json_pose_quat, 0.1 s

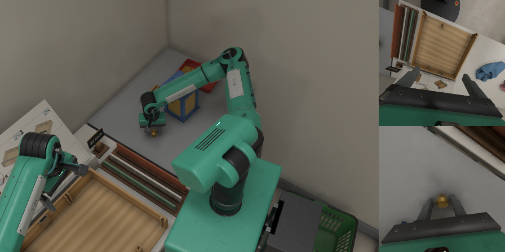R 511 -415 22, 0 -1 -100, 87 49 -1, 46. L 489 108 414, 0 0 -100, 0 100 0, 110. Base. Camera -16 390 1316, 24 -56 -79, -91 -41 1
{"right": {"position": [0.511, -0.415, 0.022], "rotation": [0.001, 0.505, 0.863, -0.004], "gripper": 0.046}, "left": {"position": [0.489, 0.108, 0.414], "rotation": [0.001, 0.000, -1.000, -0.001], "gripper": 0.110}, "base": [0.000, 0.000, 0.000]}

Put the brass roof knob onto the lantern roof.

{"right": {"gripper": 0.008}, "left": {"rotation": [0.000, 0.000, -1.000, 0.000]}}
